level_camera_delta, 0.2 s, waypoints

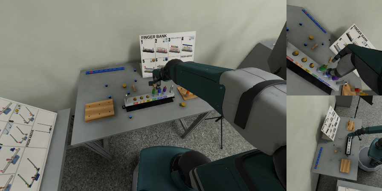R 73 466 432, -1 100 3, -23 -3 97, 15, tips 15 26 124, 15 69 126, 6 43 73. Base. Head 5 53. Camera 1424, 0 79 61, 100 0 0

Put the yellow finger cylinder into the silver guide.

R544490518499512500501t500499500i500500500m500500501
